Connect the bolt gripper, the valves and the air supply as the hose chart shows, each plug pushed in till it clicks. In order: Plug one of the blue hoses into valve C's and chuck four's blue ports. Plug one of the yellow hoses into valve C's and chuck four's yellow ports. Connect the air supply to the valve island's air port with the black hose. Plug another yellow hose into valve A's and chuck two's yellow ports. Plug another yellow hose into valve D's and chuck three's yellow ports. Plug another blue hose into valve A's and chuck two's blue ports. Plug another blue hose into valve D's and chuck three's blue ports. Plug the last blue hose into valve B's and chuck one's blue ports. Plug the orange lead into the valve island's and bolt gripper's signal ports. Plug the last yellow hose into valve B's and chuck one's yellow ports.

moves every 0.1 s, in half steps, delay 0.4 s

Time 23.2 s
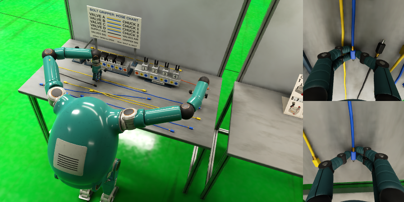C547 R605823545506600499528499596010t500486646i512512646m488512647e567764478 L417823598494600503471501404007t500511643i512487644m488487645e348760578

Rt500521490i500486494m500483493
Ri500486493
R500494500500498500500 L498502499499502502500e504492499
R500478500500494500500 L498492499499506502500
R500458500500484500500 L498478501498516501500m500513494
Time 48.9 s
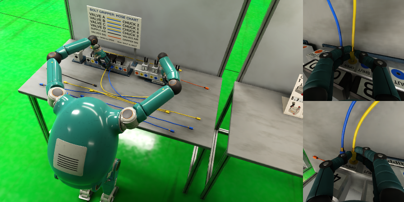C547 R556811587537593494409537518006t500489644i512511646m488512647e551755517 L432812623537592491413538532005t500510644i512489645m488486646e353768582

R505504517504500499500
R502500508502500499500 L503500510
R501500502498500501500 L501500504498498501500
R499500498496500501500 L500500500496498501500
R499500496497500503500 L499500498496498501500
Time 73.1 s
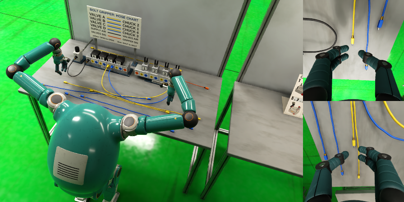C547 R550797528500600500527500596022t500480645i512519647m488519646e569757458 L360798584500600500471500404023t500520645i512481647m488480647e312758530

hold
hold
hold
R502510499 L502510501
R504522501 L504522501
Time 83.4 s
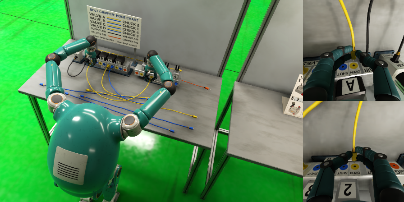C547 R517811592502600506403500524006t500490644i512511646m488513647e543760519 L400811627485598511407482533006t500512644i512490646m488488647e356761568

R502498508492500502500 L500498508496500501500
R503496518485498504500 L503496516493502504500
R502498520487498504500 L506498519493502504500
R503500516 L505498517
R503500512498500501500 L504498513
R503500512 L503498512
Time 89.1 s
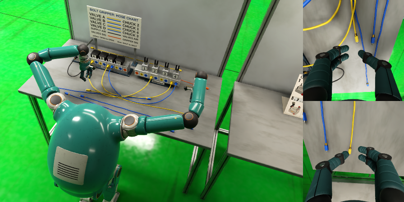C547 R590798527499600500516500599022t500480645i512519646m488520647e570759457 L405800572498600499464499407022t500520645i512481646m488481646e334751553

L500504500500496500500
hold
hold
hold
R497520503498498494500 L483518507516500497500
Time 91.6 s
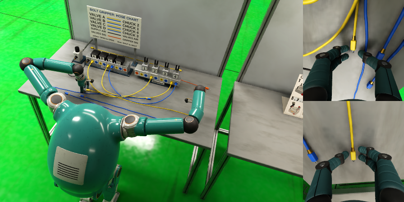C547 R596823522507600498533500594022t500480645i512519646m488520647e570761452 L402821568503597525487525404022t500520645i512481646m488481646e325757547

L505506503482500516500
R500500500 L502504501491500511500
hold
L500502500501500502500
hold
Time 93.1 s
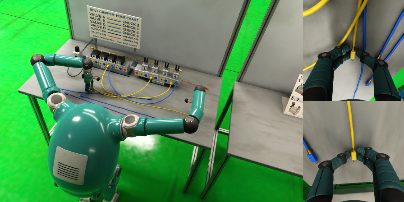C547 R596823523507600498533500594011t500486646i512514646m488514647e570761452 L407822569493600501487500401011t500513646i512485647m488485647e338757558

Rt500518492i500491495m500486495 Lt500478489i500515493m500517493
Rt500523489i500487494m500482493 Lt500477489i500516493m500518493
Ri500486494
hold
Lt500479489
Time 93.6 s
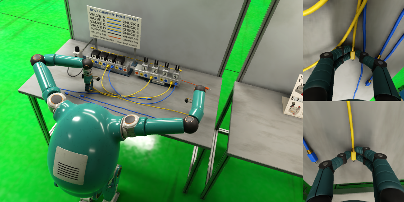C547 R596823523507600498533500594008t500487645i512511646m488513646e570761452 L407823569493600501487500401007t500511645i512488646m488486647e338757558

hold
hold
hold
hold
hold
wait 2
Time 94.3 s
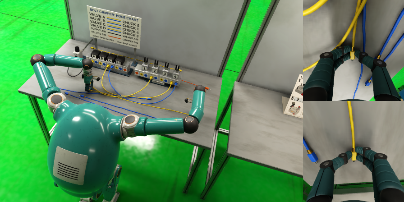C547 R596823522507600498533500594006t500489645i512511646m488513647e570761452 L407823569493600501487500401006t500510645i512489646m488486647e338757558

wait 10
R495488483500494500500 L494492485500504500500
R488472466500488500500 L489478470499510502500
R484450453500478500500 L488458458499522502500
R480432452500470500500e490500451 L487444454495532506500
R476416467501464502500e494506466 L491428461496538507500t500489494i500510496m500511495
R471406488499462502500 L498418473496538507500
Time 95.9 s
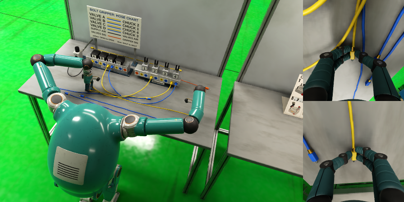C547 R596822521507600498532500595006t500489645i512511646m488513647e570761451 L407822568493600500486499401006t500510645i512488646m488486647e337757557

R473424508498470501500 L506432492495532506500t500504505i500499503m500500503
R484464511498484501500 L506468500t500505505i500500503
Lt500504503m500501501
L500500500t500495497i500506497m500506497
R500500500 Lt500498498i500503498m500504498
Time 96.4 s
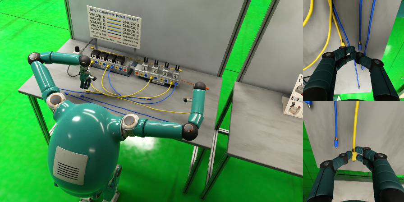C547 R589801512507600500502500600006t500489645i512511646m488513647e568761442 L405804557488599501456495410000t500500641i512495644m488495644e337749554

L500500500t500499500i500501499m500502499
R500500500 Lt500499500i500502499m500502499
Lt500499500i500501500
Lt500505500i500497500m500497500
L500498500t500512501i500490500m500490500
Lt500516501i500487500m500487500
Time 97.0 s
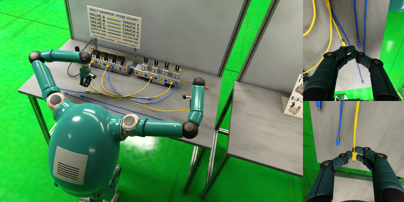C547 R588798513507600500498500600006t500489645i512511646m488513647e568761443 L405801557487599500453494412000t500503645i512495646m488495646e338749555

L501498502i500489501
L501502510499496498500m500493500
L500506521501490496500i500497500
L501508531502480491500t500501500
L502510535501474489500
L501514531503472489500
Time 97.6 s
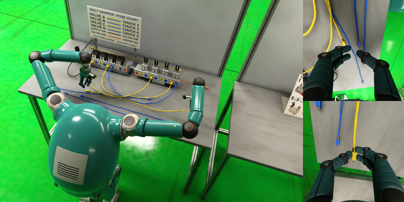C547 R588798513507600500498500600006t500489645i512511646m488513647e568761443 L405801558487599500453494412016t500517645i512484646m488484646e338749555

L499516525503472489500
L500516515502478491500
L500514506500486494500
hold
hold
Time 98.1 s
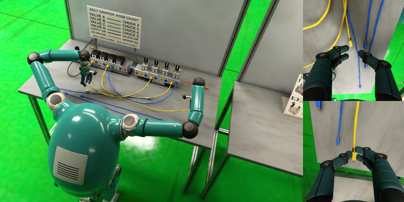C547 R588798513507600500498500600006t500489645i512511646m488513647e568761443 L406804565495600499469498405022t500520645i512481646m488481646e335752554

hold
hold
hold
hold
hold
L502500499
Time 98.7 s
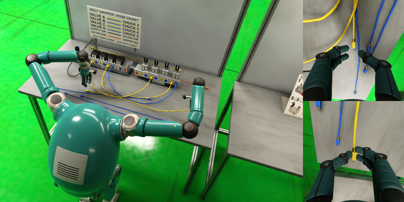C547 R588798513507600500498500600006t500489645i512511646m488513647e568761443 L406806567500600500480500402022t500520645i512481646m488481646e333753553

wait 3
L490510503508498498500
L481518506516496497500
L475522507520494496500
L475524507522494496500
L469536509524494495500
L467546510526494495500
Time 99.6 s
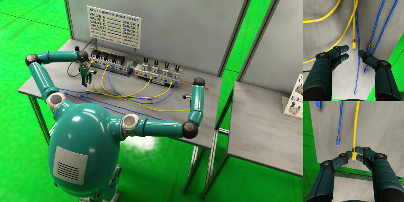C547 R588798513507600500498500600006t500489645i512511646m488513647e568761443 L405808567501600504481504402022t500520645i512481646m488481646e330754551

L479544506518496497500
L492536502
L500524500
L500516500
L500508500
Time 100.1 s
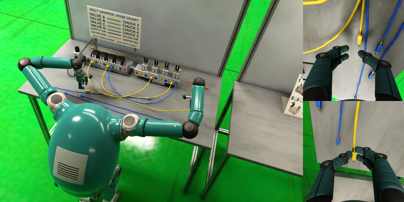C547 R588798513507600500498500600006t500489645i512511646m488513647e568761443 L397817570504597525487525404022t500520645i512481646m488481646e321757544

L499504498
L498502494
L499502490
L502500485t500502501
L508500483
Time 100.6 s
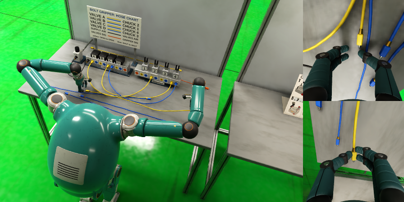C547 R588798513507600500498500600006t500489645i512511646m488513647e568761443 L397821570504597526487526404022t500520645i512481646m488481646e321759544

L521500488t500503501
L531502493e531490526
L535502498492500500500t500503501
L534504501482500503500
L528506502476500503500t500503501
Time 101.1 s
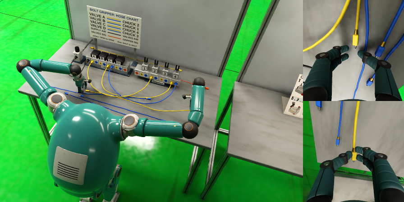C547 R588798513507600500498500600006t500489645i512511646m488513647e568761443 L398822567504597526487526404021t500519645i512481646m488481646e323758546

L520506505472500504500
L510506505476498511500
L504506505484498517500
L502506501491500513500
L500504500
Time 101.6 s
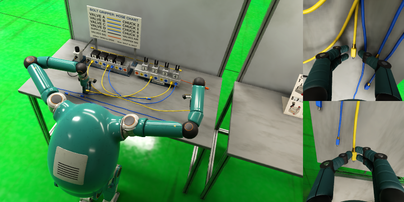C547 R588798513507600500498500600006t500489645i512511646m488513647e568761443 L406822566502599512487513402022t500520645i512481646m488481646e332757553

hold
hold
hold
Li500500501
Lt500495500i500504500m500504500
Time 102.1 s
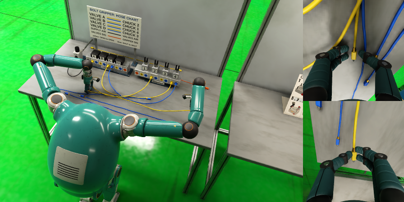C547 R588798513507600500498500600006t500489645i512511646m488513647e568761443 L407823567493600501487500401023t500521646i512481646m488481646e337757558

hold
Lt500494499i500505500m500504500
Lt500494499i500504500m500504500
Lt500495500i500504500m500504500
Lt500496500i500504500m500504500
Lt500501500i500504500m500499500
Li500501500
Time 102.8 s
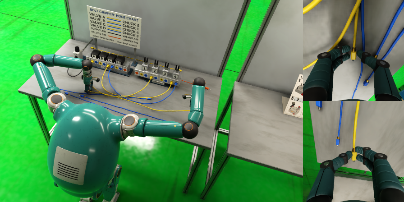C547 R588798513507600500498500600006t500489645i512511646m488513647e568761443 L407823567493600501487501401014t500516645i512485646m488485646e337757557

Lt500492497i500504498m500507498
Lt500483493i500510496m500513495
Lt500478489i500514494m500517493
Lt500480490
hold
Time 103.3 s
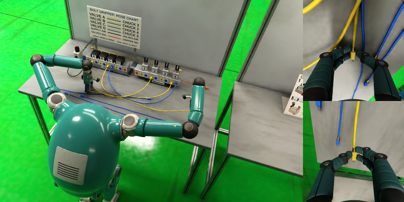C547 R588798513507600500498500600006t500489645i512511646m488513647e568761443 L407823567493600502487501401010t500514645i512488646m488485647e337757557

hold
hold
hold
hold
hold
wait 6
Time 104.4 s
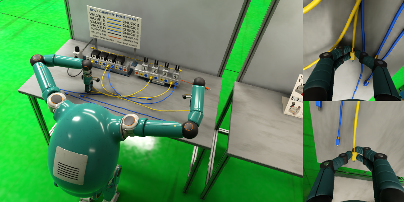C547 R588798513507600500498500600006t500489645i512511646m488513647e568761443 L407823567493600502487501401006t500511644i512489646m488487646e337757557

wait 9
R486494489500496500500 L499490488498504501500
R471486479500492500500 L499476475499510502500
R457474475500484500500 L499458469499522502500
R446466480500476500500 L503444466497530505500
R440458501500472500500 L506434471495534506500
R440454524500474500500 L511426480494536508500
R447460547499474502500 L517424495494536508500e533466505
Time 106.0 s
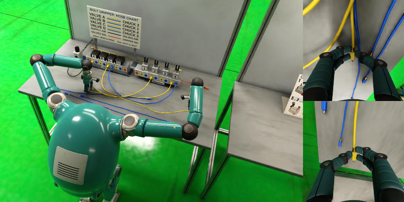C547 R584796511507600500493500600006t500489645i512511646m488513647e568761441 L407819563492600501481500402006t500510644i512489646m488487646e337756557

R453470562499472502500 L524426510495536506500
R459480572499472502500 L530432525495536506500
R462484576500474500500 L534438538495536506500
R464490577500474500500 L539450549496534507500e558480514
R465494579500474500500 L543462556498534507500e559472508
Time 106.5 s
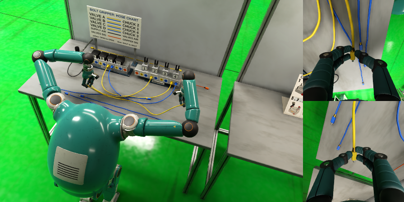C547 R568785517507600502467500594006t500489645i512511646m488513647e569758448 L411798559487599500448493415006t500510644i512489646m488487646e344748558

R465498579501474502500 L546472559497536505500e562474507
R465502579502474501500 L546480564495536506500e560478505
R467506578502474499500 L546488566497536505500e565488508
R467508578502472499500e480486568 L548496565497536505500e566490506
R467514578500472500500 L548504565498536507500e568494505
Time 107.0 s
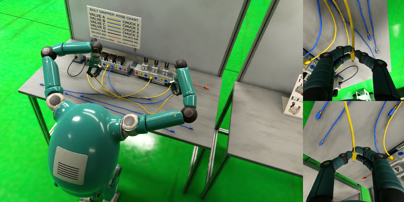C547 R559782536506600503447501585006t500490645i512511646m488513647e568755465 L420786570482598501426487434006t500510644i512488646m488486646e356743561

R466516577502474499500 L548510565498536507500e568502505
R466522577502474499500 L546520566497536505500
R466526575500474500500 L546528564497536505500
R467532572500474500500 L543536560497536505500
R470538569502474501500 L541544555497536505500
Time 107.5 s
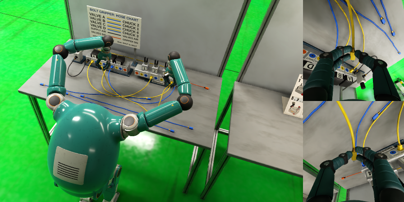C547 R549784557505600504427501568006t500490645i512511646m488513647e563751484 L432785588477597503410480462006t500510644i512488646m488486646e374740563

R473548564502474501500 L535552550497536505500
R476554559502474499500 L532560545497536505500
R483558549502472499500 L523562535498536507500
R490558536500474500500 L518560526498536507500e521526502
R496550522500478500500 L511548516499532504500
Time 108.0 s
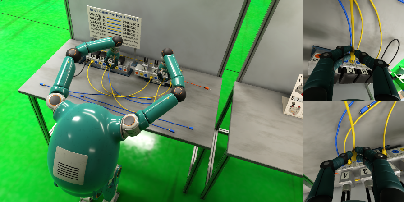C547 R540793576503600505413500549005t500490645i512511646m488513647e556753501 L444794604474596507404474494006t500510644i512488646m488486646e392746565

R498540513502480499500 L507538508499526502500
R500526506502488499500 L502526506499518502500
R499514504500494500500 L501514504
L500506500500504500500
R500502500
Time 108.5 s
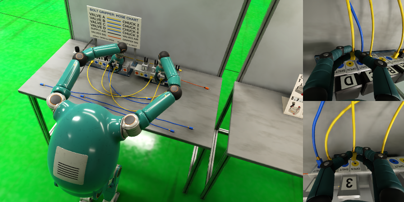C547 R536808586502600505404500527005t500490645i512511646m488513647e552760511 L448809612472595513408469525006t500510644i512488646m488486646e400755567

hold
hold
hold
hold
R503498510487496504500 L504496507
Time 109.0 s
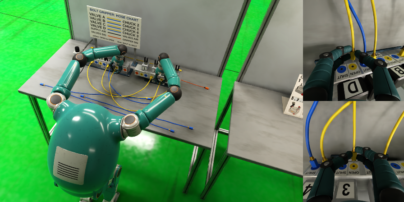C547 R536811587502600506403500523005t500490645i512511646m488513647e552762511 L448811612472595514410469531006t500510644i512488646m488486646e400757567

R508498519476492509500 L506496515
R504500522479494508500 L507498517
R505502517490496503500 L504500515
R503500512 L505498511
R503500510 L503498512
R503500512 L504500513
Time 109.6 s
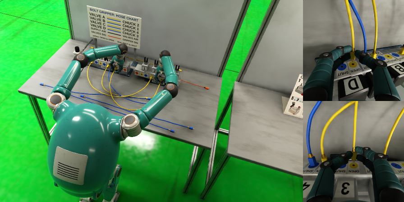C547 R537810589498600495402499520005t500490645i512511646m488513647e547763517 L449811614472595514410469531006t500510644i512488646m488486646e402757567

R504500513 L504502513
R504502515504500499500 L504500515504500499500
R505502517 L505502517
R506502519504502499500 L506502521504500499500
R506504521504502499500 L507502523504500499500
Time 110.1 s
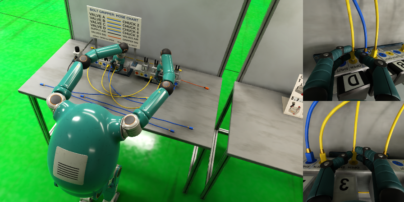C547 R538810592497600492402499518005t500490645i512511646m488513647e540764523 L450811617471595513410469531006t500510644i512488646m488486646e406759566

R506504521
hold
R502502508502500499500 L502502508
R501502504500500500500 L501502504499500498500
R500500500498500501500 L500500500496500499500
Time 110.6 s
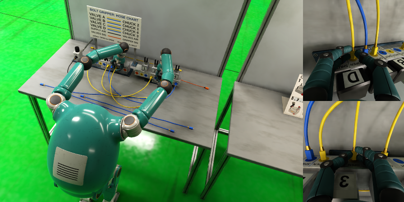C547 R538810594498600493402499519005t500490645i512511646m488513647e538764524 L451811619471595515410468530006t500510644i512488646m488486647e409760565

R498500499496500501500 L499500496496500501500
R498500499
Rt500517492i500488495m500483493
Rt500515493i500489495m500485494
R499500498
